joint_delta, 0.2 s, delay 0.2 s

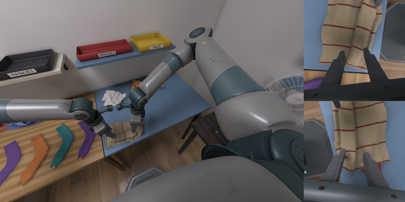R joints 98 24 -122 128 71 -52 38, 436 -39 73, 3 21 -98, 94 -33 -5, 43. L joints 92 33 -113 128 76 -64 22, 447 95 75, 0 -14 -99, -96 -27 4, 43. Torso joints 710. Base. Head -23 49. Camera 128 -29 652, 60 -25 -76, -38 -92 0

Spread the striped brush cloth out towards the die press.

R496508511479524486629503 L498508510481509489650504 B500500500
